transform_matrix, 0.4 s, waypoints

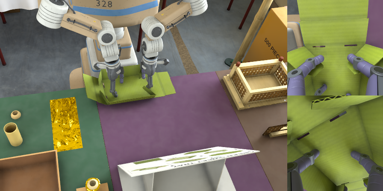R 410 -51 18, 10 18 -98, -87 50 0, 65, tips 0 -41 146, 0 41 146. L 409 73 32, 0 0 -100, 100 1 0, 48, tips 0 34 145, 0 -31 146. Base. Camera 1236 -272 1123, -55 23 -80, 25 96 11
right matrix: -0.486 -0.868 0.098 0.410 -0.849 0.496 0.180 -0.051 -0.205 0.005 -0.979 0.018; gripper: 0.065; thumb: 0.000 -0.041 0.146; index: 0.000 0.041 0.146
left matrix: -0.013 1.000 -0.004 0.409 1.000 0.013 0.001 0.073 0.001 -0.004 -1.000 0.032; gripper: 0.048; thumb: 0.000 0.034 0.145; index: 0.000 -0.031 0.146
base: 0.000 0.000 0.000

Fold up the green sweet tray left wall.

right matrix: -0.487 -0.868 0.100 0.410 -0.850 0.497 0.177 -0.051 -0.204 0.001 -0.979 0.014; gripper: 0.072; thumb: 0.000 -0.044 0.146; index: 0.000 0.045 0.147
left matrix: -0.013 1.000 -0.006 0.408 1.000 0.013 -0.003 0.069 -0.003 -0.006 -1.000 0.032; gripper: 0.047; thumb: 0.000 0.033 0.146
